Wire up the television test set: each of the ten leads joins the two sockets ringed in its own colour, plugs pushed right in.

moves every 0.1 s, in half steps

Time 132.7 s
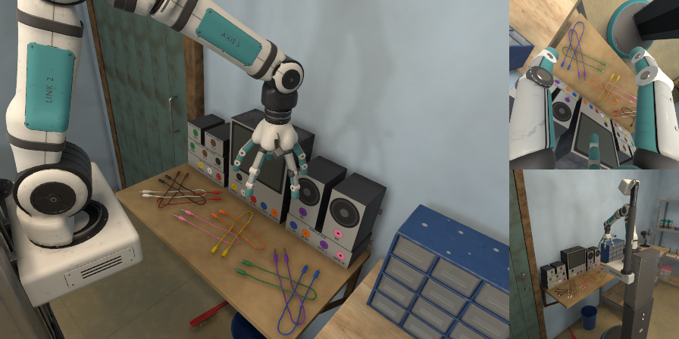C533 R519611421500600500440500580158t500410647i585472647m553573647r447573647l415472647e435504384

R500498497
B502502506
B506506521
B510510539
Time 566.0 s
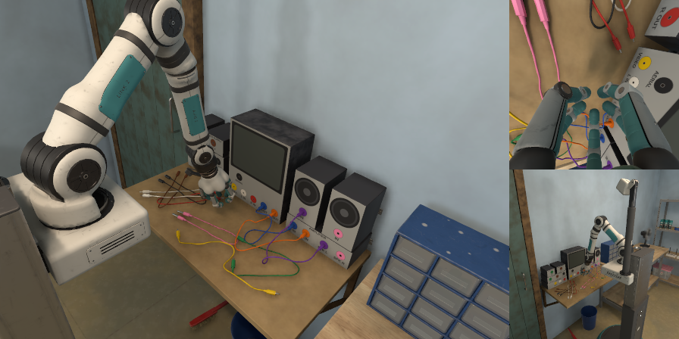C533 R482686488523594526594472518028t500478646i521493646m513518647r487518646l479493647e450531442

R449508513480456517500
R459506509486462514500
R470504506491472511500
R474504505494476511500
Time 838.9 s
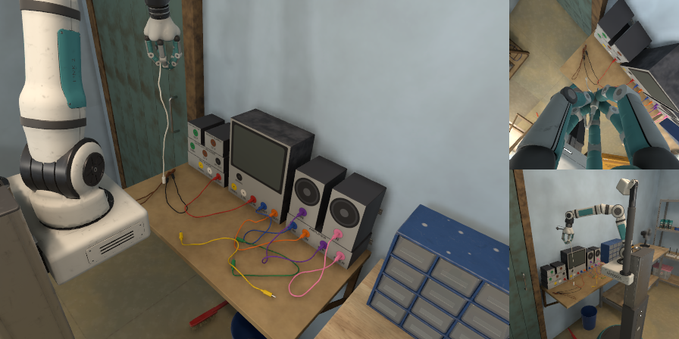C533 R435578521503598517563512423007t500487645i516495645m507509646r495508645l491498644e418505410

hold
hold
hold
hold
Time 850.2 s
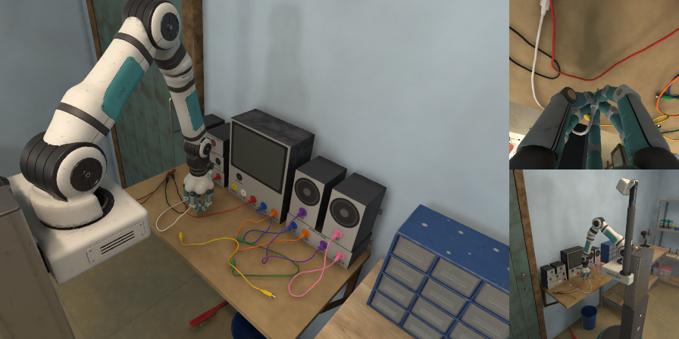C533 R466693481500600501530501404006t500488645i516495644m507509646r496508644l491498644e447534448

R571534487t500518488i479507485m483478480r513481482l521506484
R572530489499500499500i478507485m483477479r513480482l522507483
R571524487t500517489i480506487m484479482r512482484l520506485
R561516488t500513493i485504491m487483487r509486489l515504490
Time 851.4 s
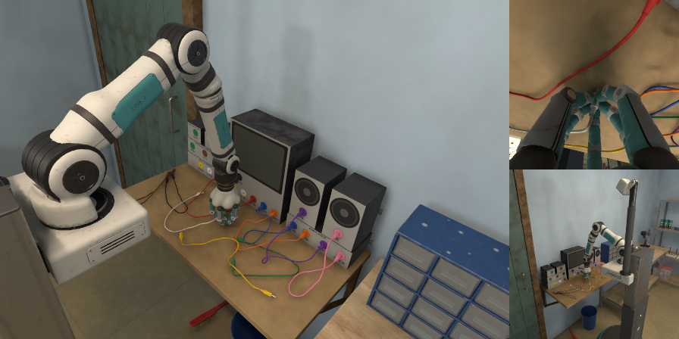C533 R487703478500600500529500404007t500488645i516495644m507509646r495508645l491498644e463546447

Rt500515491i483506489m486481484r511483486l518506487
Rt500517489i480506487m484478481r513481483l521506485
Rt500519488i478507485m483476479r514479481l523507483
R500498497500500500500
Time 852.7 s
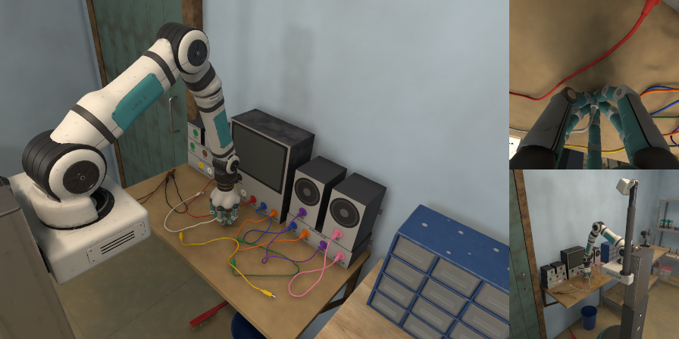C533 R487703478500600500529500404006t500488645i516495644m507509646r496508644l491498644e463546447

Rt500499500i499500500m501500500r502500500l498500500
Ri501500500m502500500r502500500l498500500
Rm502500500r502500499l498500500
Rt500500499i500500499r502500499l498500500
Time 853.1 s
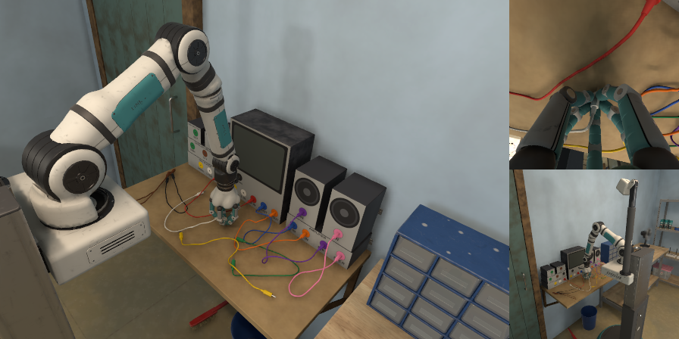C533 R487703478500600500529500404010t500486646i518495645m510511647r495510646l488497644e463546447

Rt500499500i501500500m500501499r501501499
Rt500494500i505498500m502504499r497505499l494498500
Rt500488500i512496501m505509499r493510500l490496501
Rt500489500m505509500r492510501l489496502
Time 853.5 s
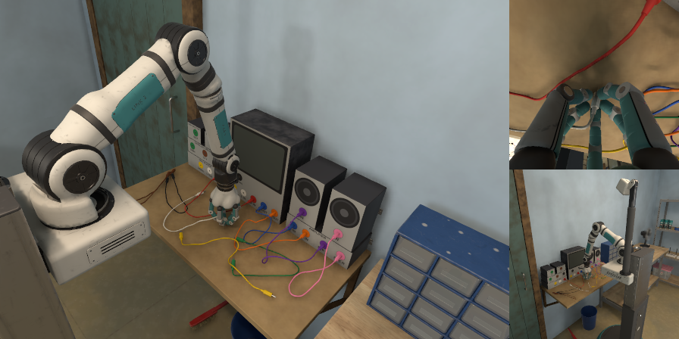C533 R487703478500600500529500404020t500480646i522493645m512514646r493514645l483496644e463546447

Rt500494501i507497502r493507502
Ri502499501l495498502
Ri499500501
R500500497i498501500r498501500
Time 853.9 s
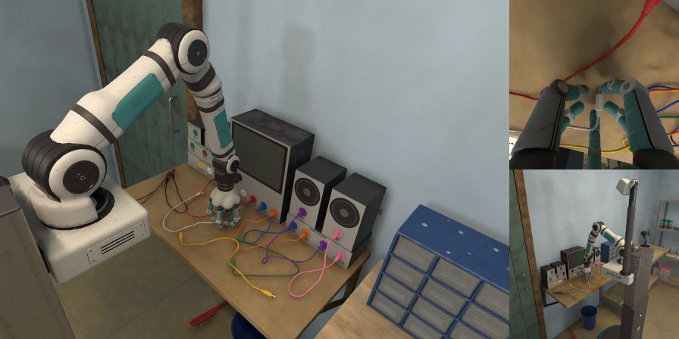C533 R487703478500600500529500404035t500474647i529491646m515521646r487520646l475493646e463546447

R500502497i497501500
Ri497501500
hold
R500490497
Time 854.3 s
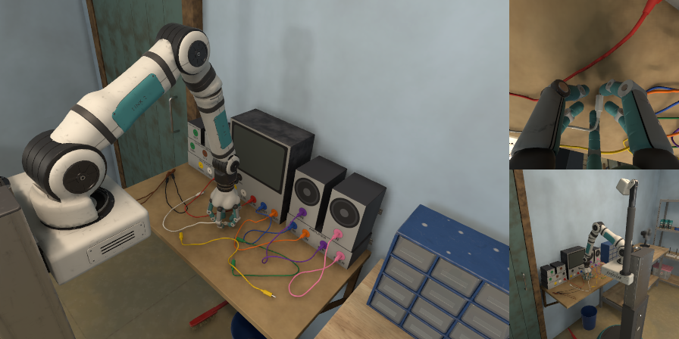C533 R487704478500600500529500404036t500474647i526492647m515521646r485521646l475492647e463547447

R500482497
R500470497i499500500
R500458497
R500448497
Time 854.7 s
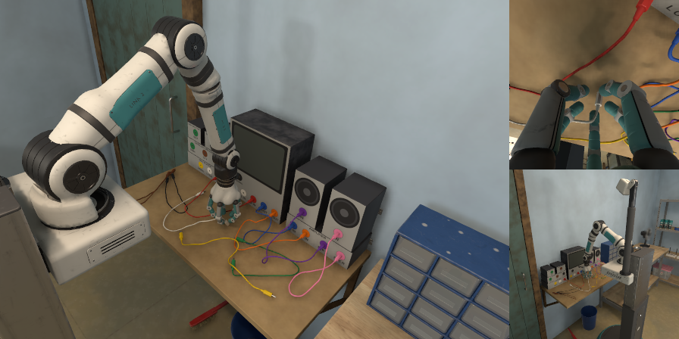C533 R487697478501600500529500404036t500474647i525492647m515521646r485521646l475492647e461542445

R500444497
R499458496
R500480497
hold
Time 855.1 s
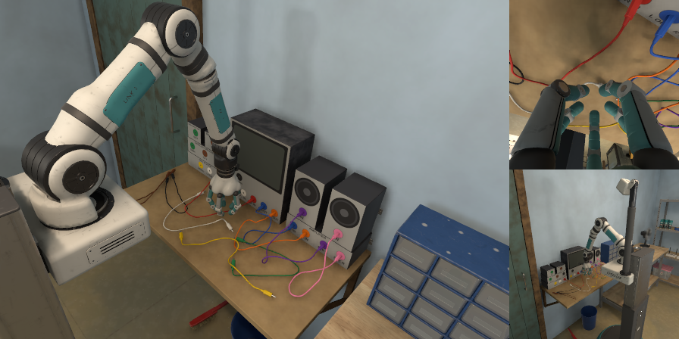C533 R487689478501600500529500404036t500474647i525492647m515521646r485521646l475492647e458536441

hold
hold
Rr499500500l501500500
R494500500503502500500t500504500i497501500m498498500r501497500l504501500
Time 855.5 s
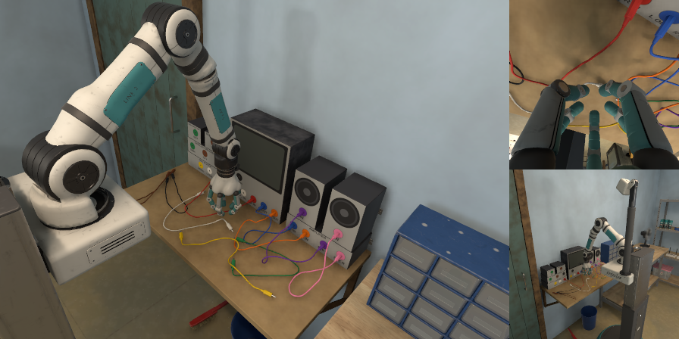C533 R487689478500600500529500404036t500474647i525492647m515521646r485521646l475492647e458536442

R489500505507502496500t500508500i493502500m496495500r504494500l507502500
R473500518514504489500t500505500m494492500r506492500l505501500
R457500530520504486500t500505500i495502500m497496500r503496500l506501500
R457500530520502489500t500504500i495502500m497496500r503496500l505501500
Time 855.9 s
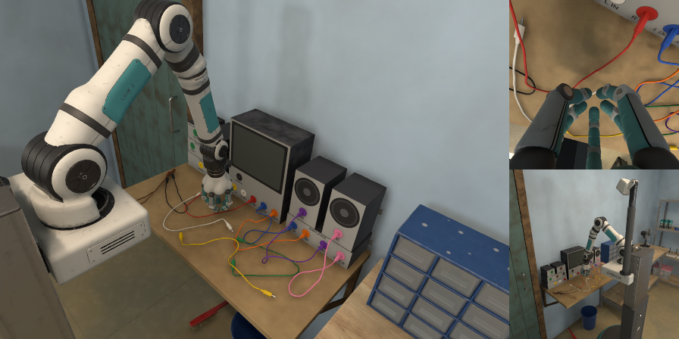C533 R481689484508599511527509404021t500481647i518494647m511515647r489515647l482494647e454534443

R464502523516502493500t500506498i493502497m496495497r504495497l508503497
R470502521514502495500t500501500i499500500m499499500r501499500l502501500
R471502519514500495500t500503499i495502498m497496498r503496498l505502498
R469500519513500493500t500499501i501500501m501501501r499501501l499500501
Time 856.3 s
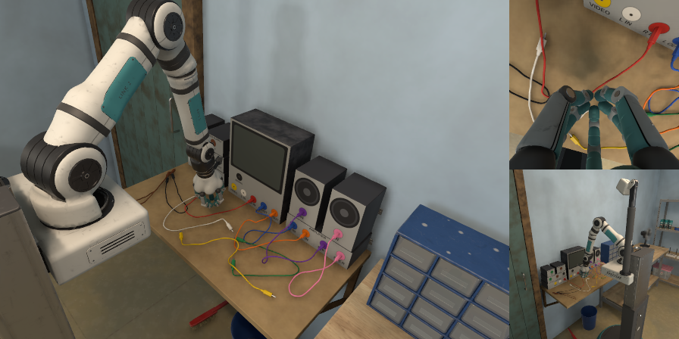C533 R474690489513597522527518405013t500485646i513496645m508511645r492511645l487496646e449533445

R457502530517500492500
R443504541521498488500l498499501
R435506548522494479500
R433506548520492472500
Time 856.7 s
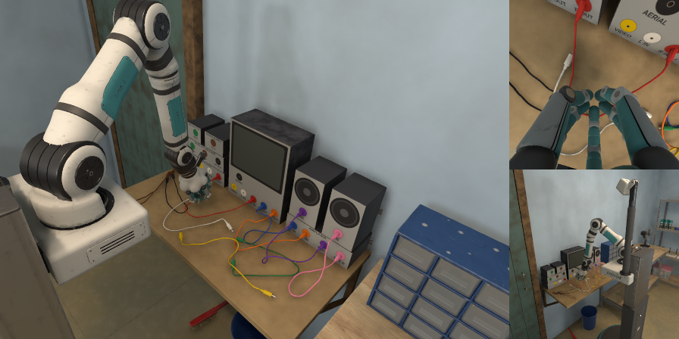C533 R462691499524590536533528410015t500484647i515495646m509513646r491512646l485495647e440535452

R435510548516492468500
R438514545512492463500
R448516536509492463500
R461518526506496469500
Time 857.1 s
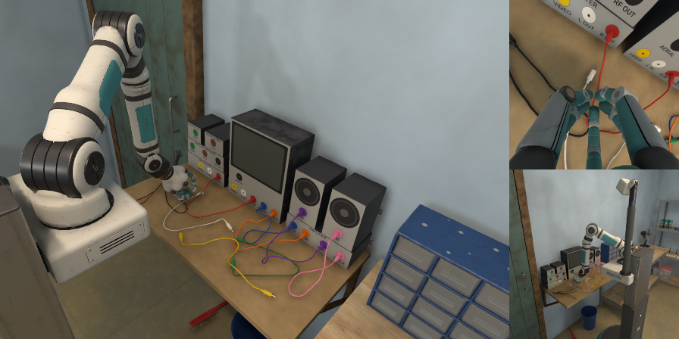C533 R450695509544578545545524414016t500484647i515495646m509513646r491512646l485495647e423544462

R477516514503498477500
R490512504502498487500
hold
R500500497
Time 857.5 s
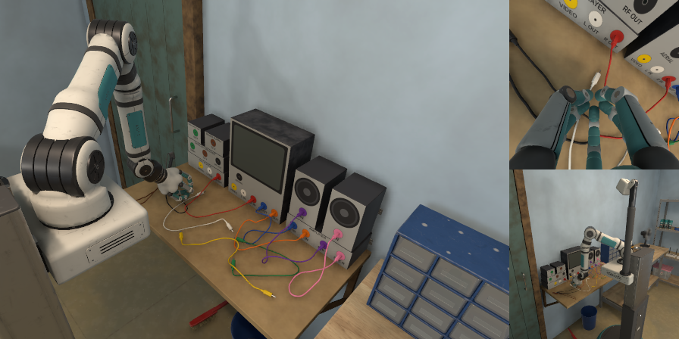C533 R448697511550573546548522415016t500484647i515495646m509513646r491512646l485495647e416550466

hold
hold
hold
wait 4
R508498506
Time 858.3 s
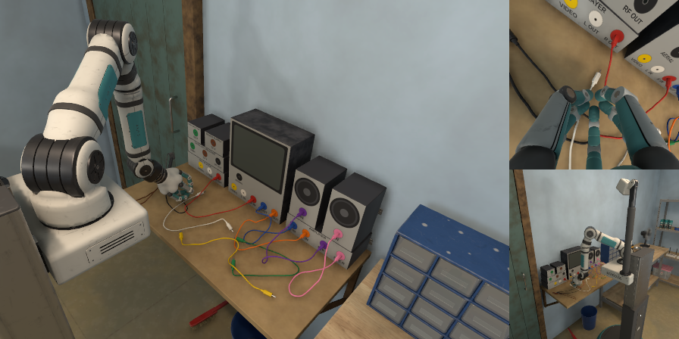C533 R448697511550573546548522415016t500484647i515495646m509513646r491512646l485495647e416550466

R515498513
R519500517499502499500
R519502517
R521504519
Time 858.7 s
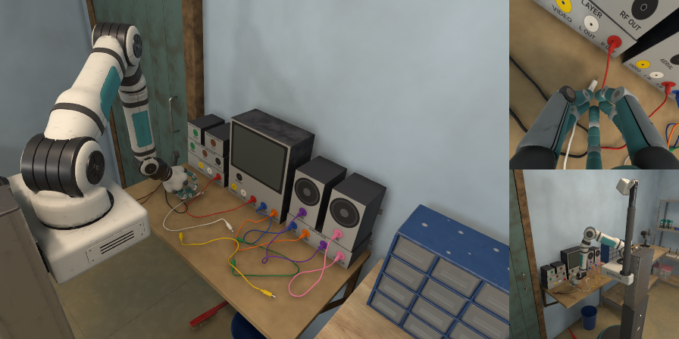C533 R452698515551573545547521414016t500484647i515495646m509513646r491512646l485495647e419551467

R522504520501500499500
R521506519
R518508516
R517508514
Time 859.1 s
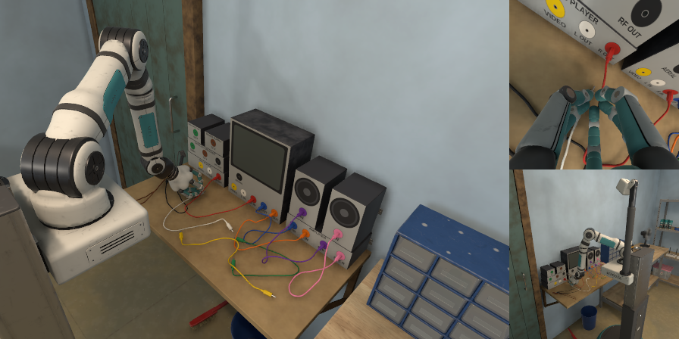C533 R457700520551573546547521414016t500484647i515495646m509513646r491512646l485495647e422554468

R514508512
R510510507
R504512501
R501512499
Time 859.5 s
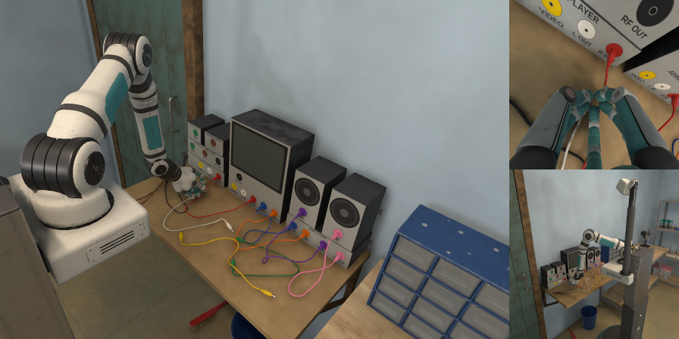C533 R458702522551573546547521414016t500484647i515495646m509513646r491512646l485495647e424557469

R501514499
R500516497
R500516497r498500501
R500512497r497499501l498503500
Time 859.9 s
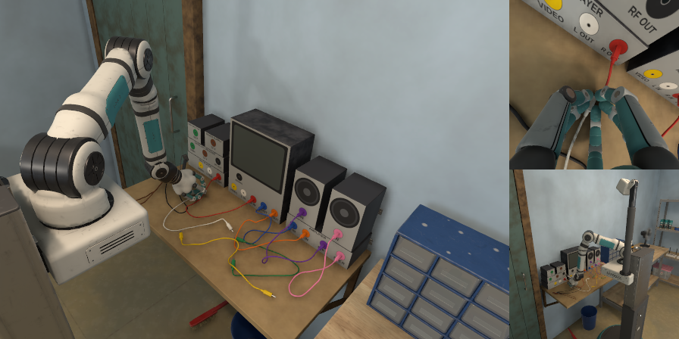C533 R458705522551573546547521414015t500484647i515495646m510512646r494513645l488492646e424560470

R501510496m499500501r496499502l497504501
R501510496r494499502
Rl495505502
Rr492500503
Rm499500499r491500503l493505503
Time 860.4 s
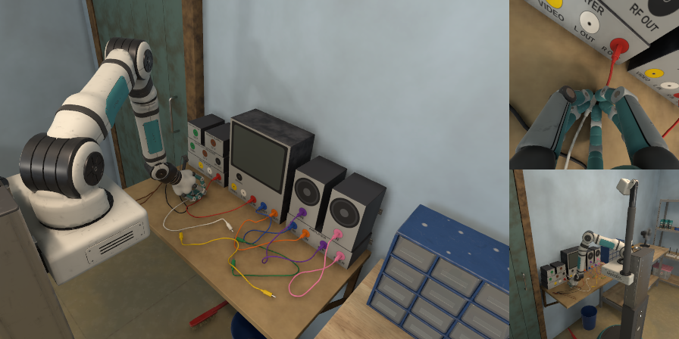C533 R458706522551573546547521414015t500484647i515495646m510512647r495513645l489492645e424561470

Rl493506503
Rr490500503l492506503
R500510497r489500503l492507503
R501512496r488500503l491508503
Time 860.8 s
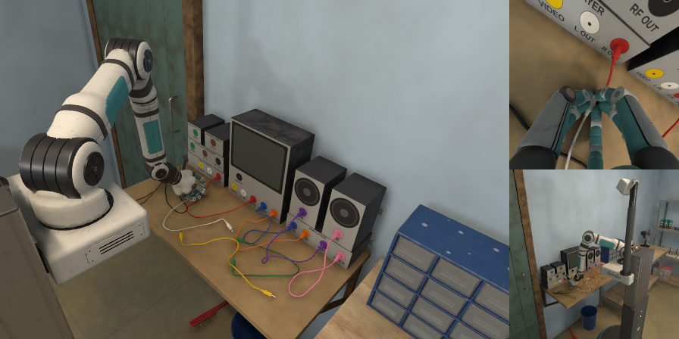C533 R458706522551572546547521414015t500484647i515495646m510512647r496513645l488492645e424561470

R501512496r487500503l490508503
Rr486500504
Rr485500504l489509503
Rr485499504l489510503
Rr484499504
R501510496r484499504l489511503
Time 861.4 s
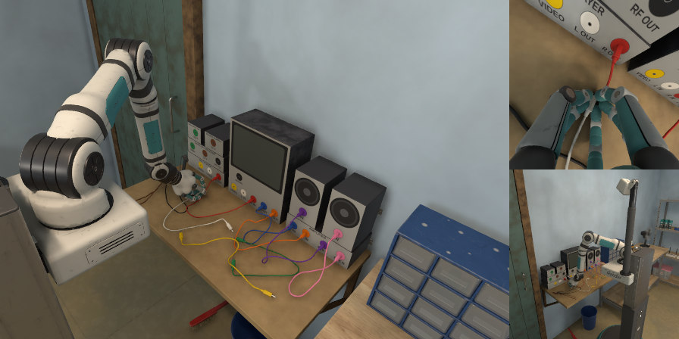C533 R458706522551572546547521414016t500484647i515495646m510513647r494514646l487492646e424561470

R501504496r483498503l489512503
R501498496r483498503l488512503
R502490493r483497502l489512502
R499482493r485496501l492512501
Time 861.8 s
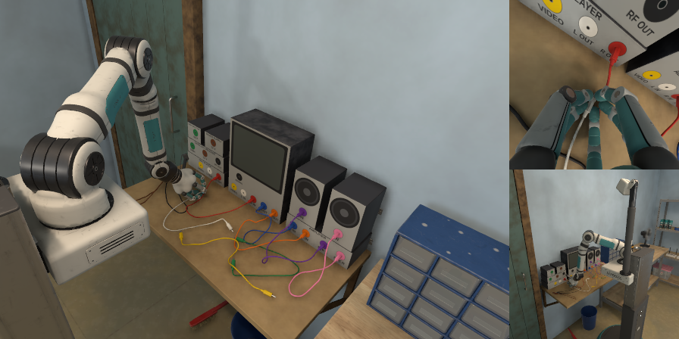C533 R459704522551572546547521414019t500484647i515495646m509513646r487516649l481494649e424559470

R493470498r489494500
R486460511r494492499l500510499
R482460536501496499500r498489497l505510497
R480470560501492499500r500487495l508510495
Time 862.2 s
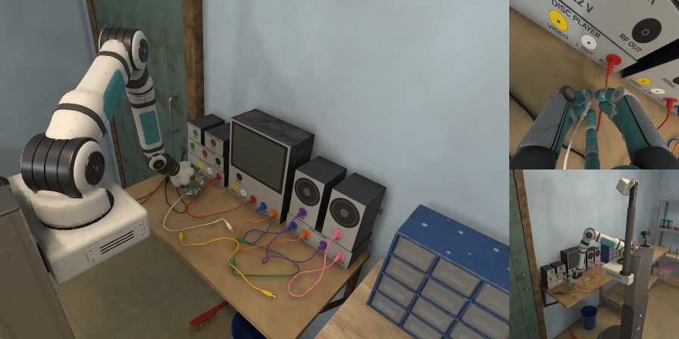C533 R456697526551572547548521415024t500484647i515495646m509513646r479519651l473497651e422554468

R492484572501492499500r502485494l510510494
R504494571501492499500r504484493l512510493
R517500556501494499500r505484493l513510493
R523502539500496500500r506484492l513509493
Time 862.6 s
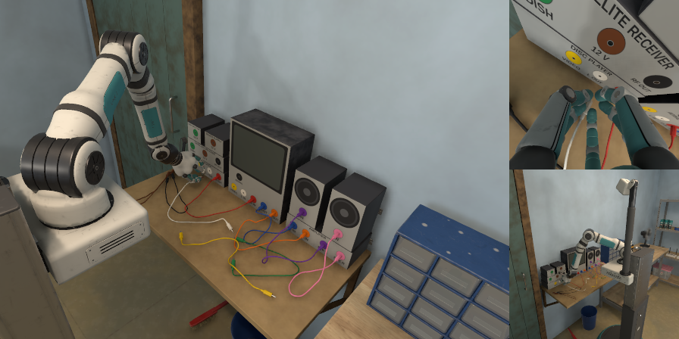C533 R456695542549572550553521418021t500484647i515495646m509513646r483517650l478496649e422557469

R518500522r507484492l513509493
R507500507r506484492l513509493
R501500501r505484492l511510493
Rl510511493
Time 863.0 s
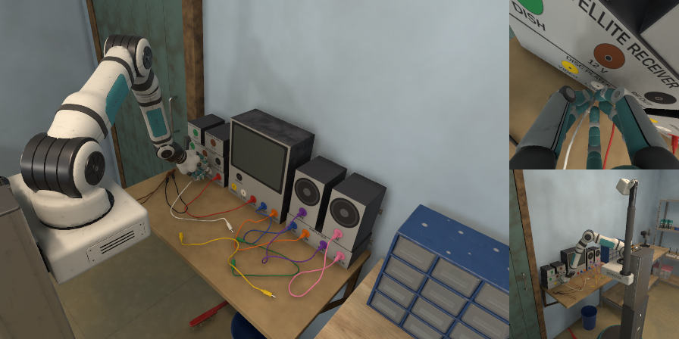C533 R458696545548572550554520418017t500484647i515495646m509513646r491514647l485493647e423559470

hold
Rr501485493
Rr500485493l507513494
hold
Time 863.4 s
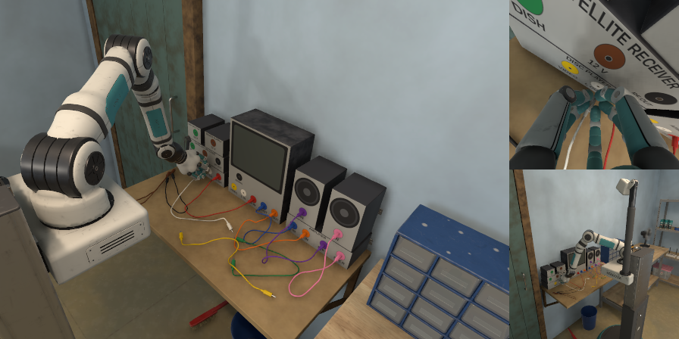C533 R459696545548572550554521418016t500484647i515495646m509513646r493514646l487493646e423559470

Rr499485494l506513495
Rl506514495
Rr498484494l505514495
hold
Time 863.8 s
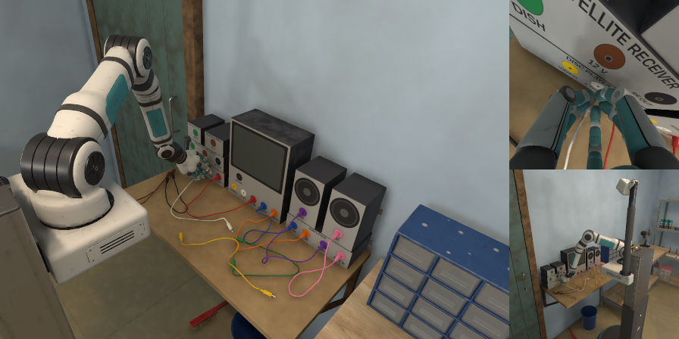C533 R459696545548572550554521418016t500484647i515495646m509513646r493514647l486493647e423559470

Rr498484493l505515494
Rr497484493
hold
R501498499503496500500r497483493l505516494
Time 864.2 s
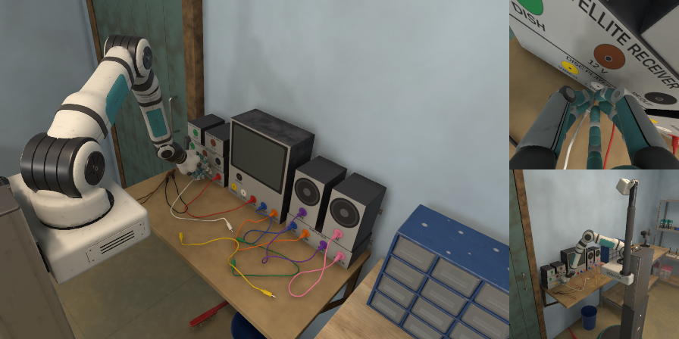C533 R458696545548572550554521418016t500484647i515495646m509513646r492514647l486493646e423559470

R503498503504494499500r496483493
R506498503l505516494
R506498503l504517494
R506498503
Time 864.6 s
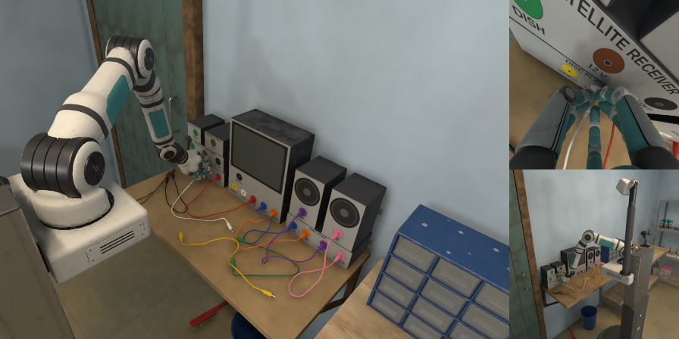C533 R460696547548571552556522420016t500484647i515495646m509513646r491514647l485494647e424560470

R504496501l505517494
R504496501r497482493l506517494
hold
R501498499l506517493
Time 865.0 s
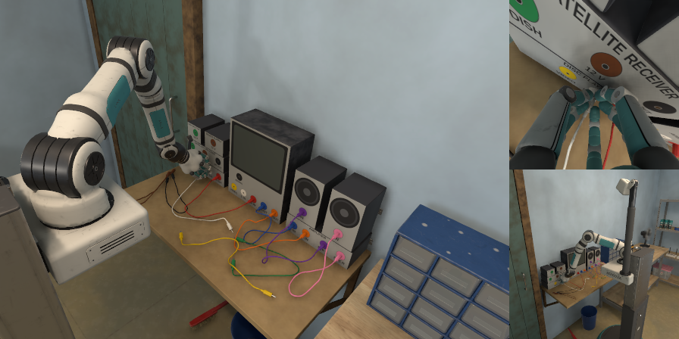C533 R460696547548571552556522420017t500484647i515495646m509513646r491514647l484494647e425560470

Rr497481492l507517493
hold
Rl507518493
Rr497480491
Rl508518492
hold
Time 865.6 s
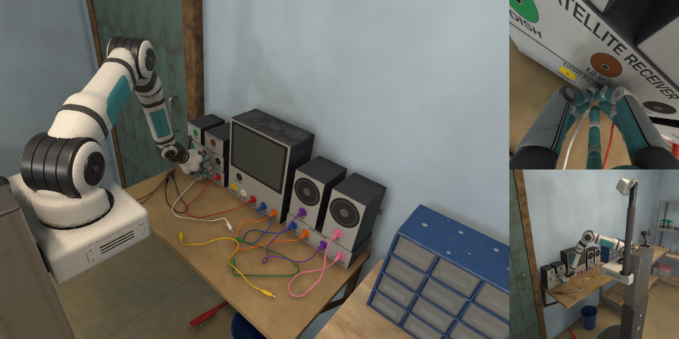C533 R460696548548571552556522420017t500484647i515495646m509513646r491514647l484494647e425560470

hold
R499498496509500495500r497479491
R497498494517500486500
R497498494519500482500r497479490l509518491
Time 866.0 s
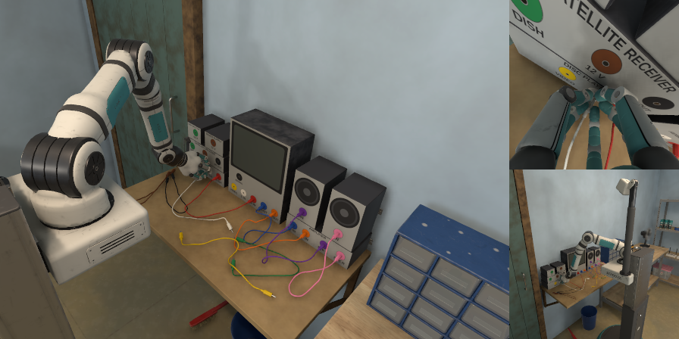C533 R460696547552563558557524422017t500484647i515495646m509513646r490514647l484494647e424562471

R497496494519500482500l509519491
R499496496516500488500r498478490
R500496497511500492500l510519491
R503496500506500494500r499477489
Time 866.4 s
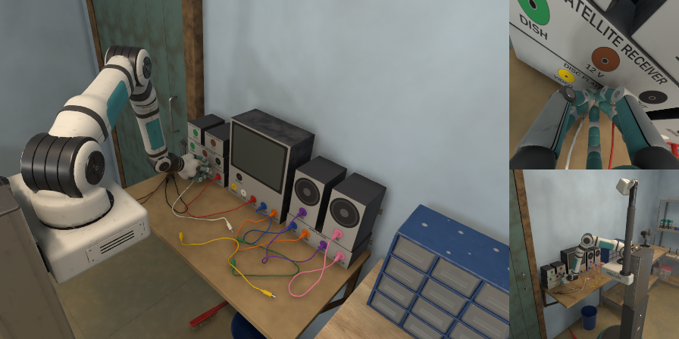C533 R460695547557553563560527424017t500484647i515495646m509513646r489515648l483494648e422566472

R506496503l511519490
R507496504501500499500r500477488
R508496506l512519489
Rr500476488
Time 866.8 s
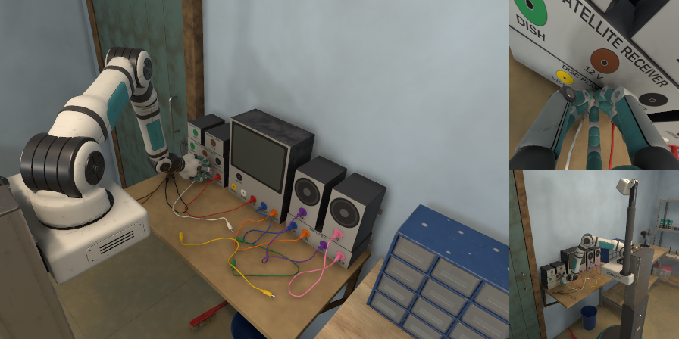C533 R461696548557552563560526424017t500484647i515495646m509513646r490514647l483494647e422567472

Rl513520489
Rr500476487
Rr501476487l513520488
Rr501475487
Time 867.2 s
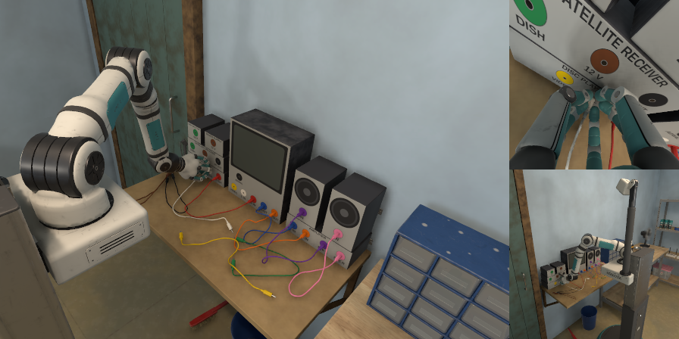C533 R461696548557552563560526424017t500484647i515495646m509513646r490514647l483494647e422567472

Rl514520488
Rr501475486
Rl514520487
Rr501474486
Rl515521487
Rr501474486
hold
Rr502473485l516521486
hold
hold
hold
Rr502472484l517522485
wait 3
Rr502471483
Rl518522484
hold
Rr503471483
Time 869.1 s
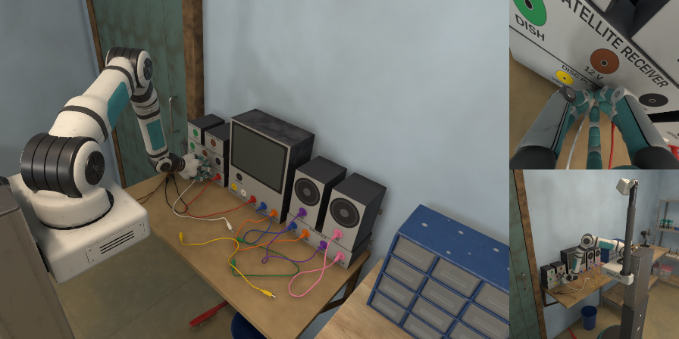C533 R461696548557552563560526424017t500484647i515495646m509513646r490514647l484494647e422567472

Rr503470483
Rl519523483
Rr503470482
hold
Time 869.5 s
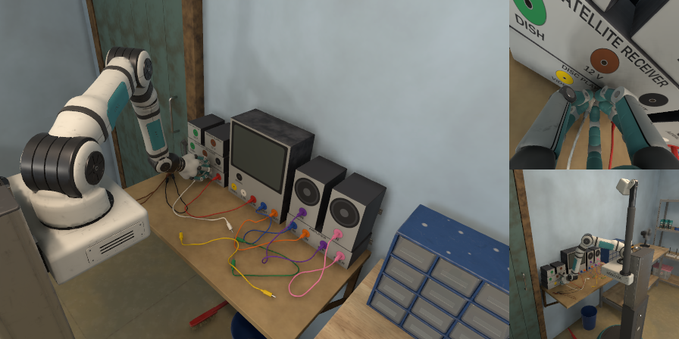C533 R461696548557552563560526424017t500484647i515495646m509513646r491514647l484494647e422567472

Rt500501500r501475487l515519487
R503494500503500497500t500505500i497501500m498497500r500491497l505506497
R501496499506500494500t500502500i500500501m500500501r499497498l502503498
R500498497510502493500t500495500i505499500m503504500r497499498l498502498
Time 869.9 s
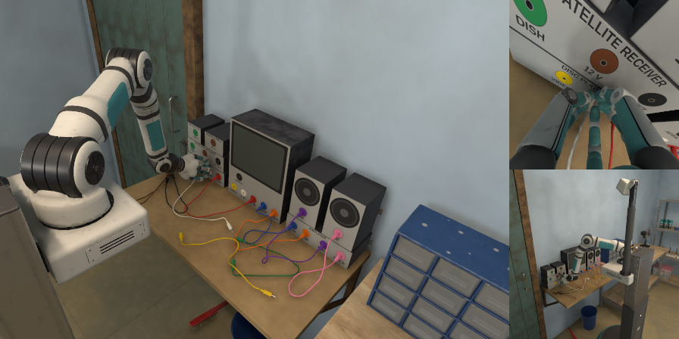C533 R461695548558550564560527425014t500487647i514496647m509512647r491514647l484493647e422568473

R499498496511502492500t500489500i509497500m505507500r494503498l494501498
R499498496509502492500t500488500i511496500m507509500r491506499l489500499
R499496496506502494500t500490500i510497500m506508500r490508499l487499499
R497496494504502496500r491508500l488499500
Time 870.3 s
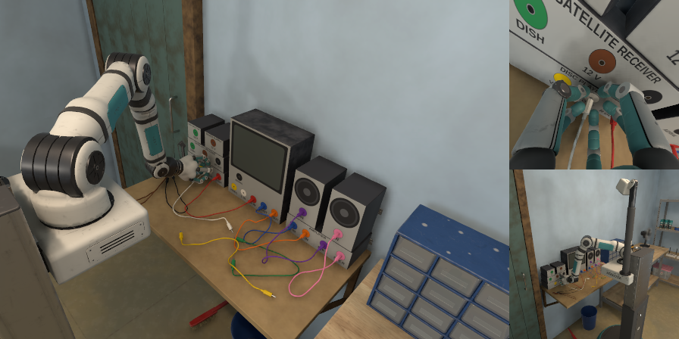C533 R461695548562543566560528426035t500474647i523492646m515520647r484520645l475493645e420571474

R499494496i505498501r495506501l493499501
R499494496500500500500i502499500r501502501l500499501
Rr503499501l503499501
R497498494
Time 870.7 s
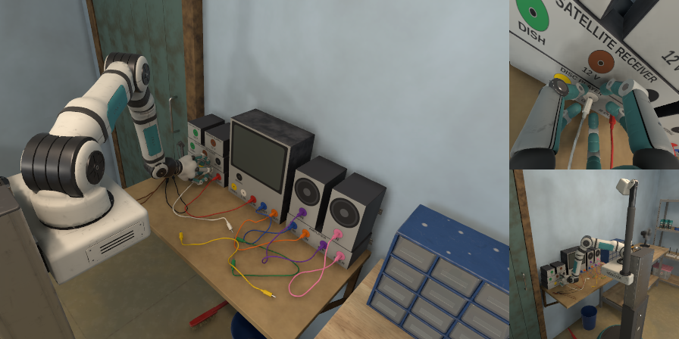C533 R460694547562542566560528426042t500471647i527491646m517523647r481524646l471492646e420571474

R497502494r502499501
R497508494
R499512496
R499514499
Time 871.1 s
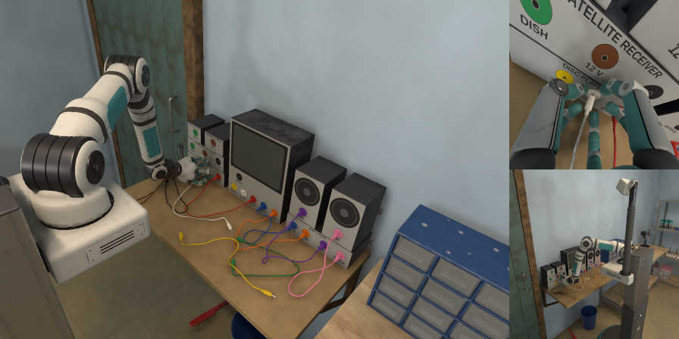C533 R460696547562542566560528425041t500471647i528491646m517523647r483523647l472491646e419573474

R499514499t500501500r501499500
R500510497t500503500i497501500m499498500r502498500l503501500
R500504497t500505498i494502498m496494497r505494497l506502498
R501500499t500501500i501500500m499500500r501499500l500499500
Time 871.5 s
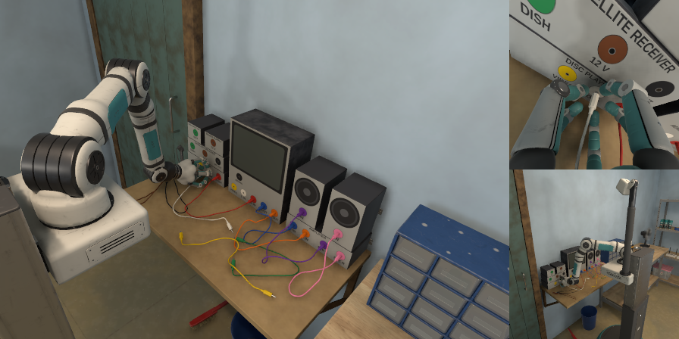C533 R460699547562542566560528425036t500474646i525492646m516521646r485521646l475492646e419576474

R501498499t500503500i499500500m499499500r501498500l501500500
Ri498501501m499499501r501499501l502500501
Rt500504500i497501501m498497501r502496500l503501501
Rt500505500i496501500r503496500l504501500
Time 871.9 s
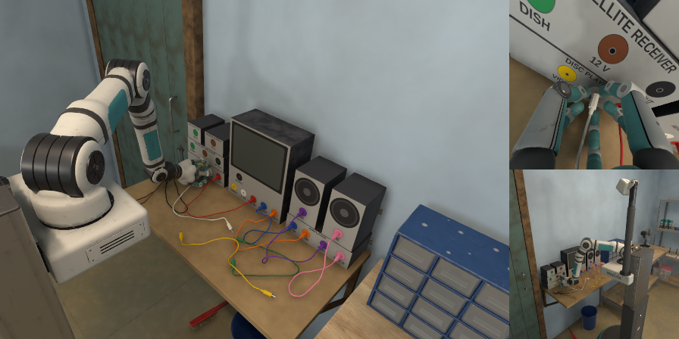C533 R460699547562542566560528425031t500477646i524492646m514519646r486519647l476492646e419576474

Ri496501500m497496500r503496500l504502500
Rt500505500i495501500m497496500r503496500l505502500
Rt500505500i496501500m497496500r503496500
Rt500505500i495502500m497496500r503496500l505501500
